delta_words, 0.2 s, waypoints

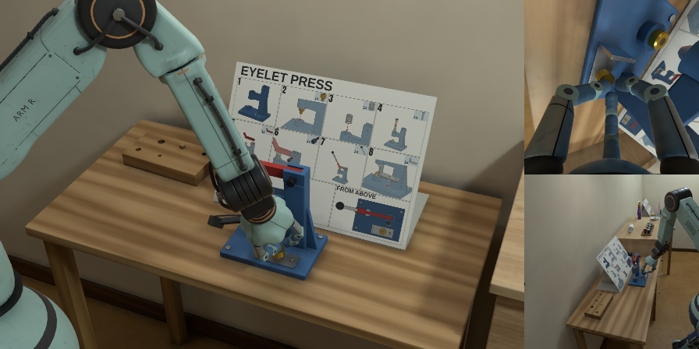R -2 909 1034, 21 88 43, 52 -47 71, 9, tips 0 -10 145, 12 7 147, -12 7 146. Base. Camera 1748, -2 59 81, 100 4 0

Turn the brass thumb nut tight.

R left 7 down 2 near 1 tipaway 0 open 7t500489504i500500500m500500500 B500500500
